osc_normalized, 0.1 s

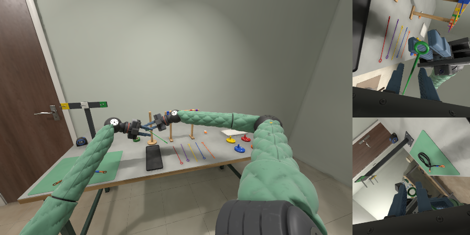R 742 -490 221, 64 69 -35, -55 9 -83, 19. L 686 -474 213, -40 -83 -37, -14 -35 93, 30. Camera 122 -79 544, 62 -71 -33, -75 -66 0

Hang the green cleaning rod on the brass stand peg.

[0.000, 0.000, 0.000, 0.000, 0.000, 0.000, 0.99, -0.002, 0.000, -0.003, 0.000, 0.000, 0.000, 1.00]
